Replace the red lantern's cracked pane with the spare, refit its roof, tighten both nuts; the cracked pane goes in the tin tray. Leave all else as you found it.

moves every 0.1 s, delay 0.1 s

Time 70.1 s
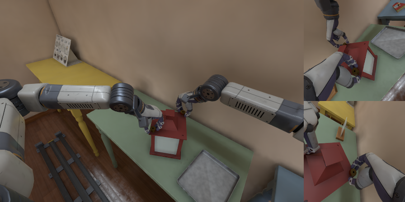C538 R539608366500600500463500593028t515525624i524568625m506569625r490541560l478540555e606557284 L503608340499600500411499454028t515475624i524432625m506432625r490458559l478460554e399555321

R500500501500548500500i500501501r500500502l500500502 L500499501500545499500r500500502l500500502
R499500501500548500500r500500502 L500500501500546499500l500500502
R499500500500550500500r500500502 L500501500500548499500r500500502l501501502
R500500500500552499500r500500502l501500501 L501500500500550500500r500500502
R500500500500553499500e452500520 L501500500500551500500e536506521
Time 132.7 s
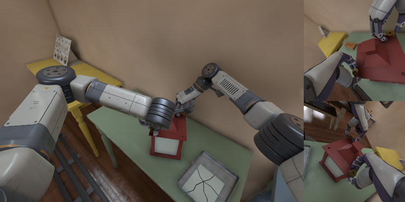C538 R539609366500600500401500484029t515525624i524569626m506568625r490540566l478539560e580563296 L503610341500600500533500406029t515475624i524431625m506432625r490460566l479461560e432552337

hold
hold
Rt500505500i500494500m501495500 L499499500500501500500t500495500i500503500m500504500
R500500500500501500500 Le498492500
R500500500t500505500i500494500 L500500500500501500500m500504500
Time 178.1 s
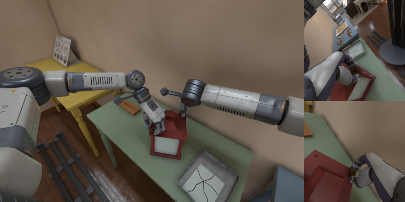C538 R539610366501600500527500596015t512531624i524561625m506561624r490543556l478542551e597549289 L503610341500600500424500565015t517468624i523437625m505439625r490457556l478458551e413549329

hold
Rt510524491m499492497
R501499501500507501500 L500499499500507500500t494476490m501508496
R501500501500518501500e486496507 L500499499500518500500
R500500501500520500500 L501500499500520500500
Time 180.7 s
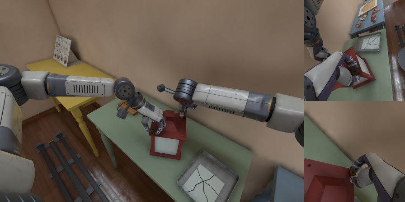C538 R539610366500600500548500588015t514531624i523562625m506560625r490543556l478542551e592549292 L503610341500600500401500511020t515471624i523437626m506435626r490460566l479461560e403545323

Rt511520493 L499500500500514500500t501486496i499507498m500506497r500500497l500500497
L499501501500522500500t501482494i499508497m500507496l501500497
L500500500500526500500r500500497
Rt510520493 L501500500500523500500t500482494i499511496m500509496r500500497l501499497e514502509
L500500500500514500500t498480493i498512496
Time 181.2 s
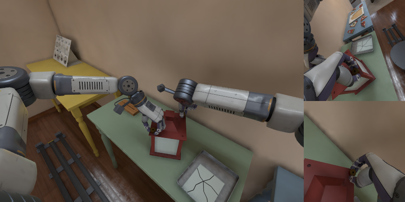C538 R539610366500600500548500588016t514531624i523562625m506560625r490543556l478542551e592549292 L503610341500600500407500536016t518469624i524438625m506438625r490460563l479461557e406548326

L500500500t497478492i498513496m500509497r500500497
Lt496477492r500500497l500500498
Lt495477491l500500498
R500500501500502500500 L500500500500501500500i498513495r500499497l500500498
R500500501500511500500 L500500500500511500500
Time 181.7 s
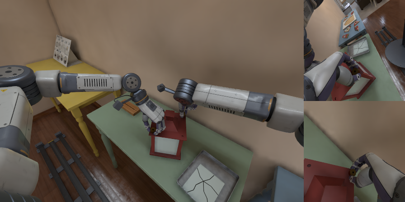C538 R539610366500600500548500588016t514531624i523562625m506560625r490543556l478542551e592549292 L503610341500600500412500547015t520469624i524438626m506439625r491460559l479460554e408547327

R499500501500521500500 L500500500499521500500t494477491l500499498
R499500501499518500500 L500500500499518500500
R499500501499509500500 L500500500500509500500t492477491r499499499
hold
Rt512522492
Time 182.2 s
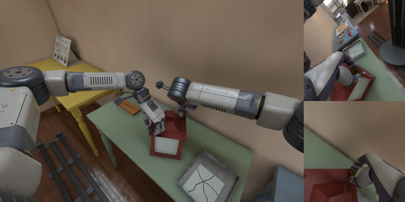C538 R539610366501600500564500576015t513530624i523562625m506560625r490543556l478542551e587549294 L503610341500600500423500563015t521468624i523438625m506439625r490459557l479459551e412549329

Lt490477491r500498499l500499500
L500500500500506500500
L500500500500517500500
L500500500500521500500t489477491
Ri499488496 L500500500499514500500e513499506
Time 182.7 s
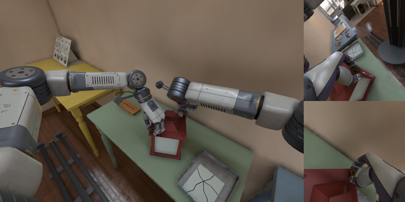C538 R539610366501600500565499576015t514531624i523562625m506561625r490543556l478542551e586550294 L503610341500600500429500570015t521468624i524438625m506439625r490457556l478458551e414550330

L500500500499506501500t488477491
hold
L499500499500501500500
L499500499500502500500t493479492i498513496m500506497
L499500499500511500500
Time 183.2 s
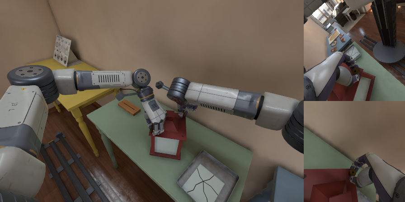C538 R539610366501600500565500576015t514531624i524562625m506560625r490543556l478542551e586550294 L503610341500600500438500579015t515469624i524438625m506440625r490457556l478458551e417549332

L499500499500520500500
Rt511520493 L499500499500519500500
hold
Lt494480493i498512496m501505498
hold
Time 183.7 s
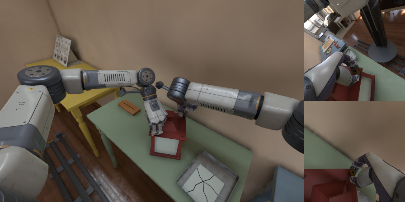C538 R539610366501600500565500576015t514531624i524561625m506560625r490543556l478542551e586550294 L503610341500600500455500589015t515469624i524438626m505440624r490457556l478458551e421550334

hold
R499500501500512501500 Lt493481493m501504498
R499500501500522501500 Lt493482493
R499500502500519500500 Lt493483493i498511496m501503499
Lt493483494
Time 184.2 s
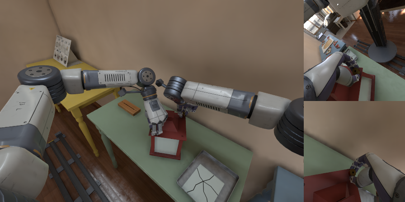C538 R539610366500600500577500564015t512531624i524561625m506561625r490543556l478542551e583551295 L503610341500600500455500589015t515469624i524438626m505440624r490457556l478458551e422550334

R500500501500503500500i497490496m500496498 Lt494482493i498512496
Lt494479492i497513496m501505498
Lt495477491i497514495
Rt514522492m499494498 Lm501506497
Rt507511497i499494498m500497499 Lt497489497i499507498m500503499
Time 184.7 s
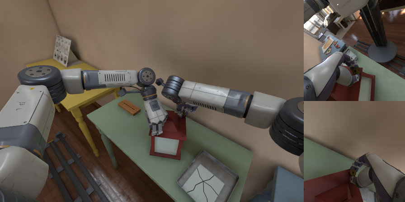C538 R539610366500600501579499561015t512531624i523561625m506561625r490543556l478542551e581551296 L503610341500600500455500589015t515469624i524438626m506440625r490457556l478458551e422550334

R500500501499500500500t500499500i501500500m501500500 Lt500501500i501500500m500501500
Rt500498500i500502500m500502500 L499500499500500501500t500502500i500498500m500498500
R499500501499499500500t501496500i500505500m500505500 L499501499500499501500t499504500i500496500m500495500
R499494500t503491500i500511500m500511500r500499502l500499501 L498494499t499510500i500489500m500487500r500501502l500501501
R499482500500501501500t504478500i500521501m500521501r500498504l501497503 L498483499500501500500t499523500i500479500m501474500r500504504l500500503e499491499
R503474498500498501500t503482500r500499503l501498505 L497474502500498499500t500518500i500483500r500501505l500501503e495486497
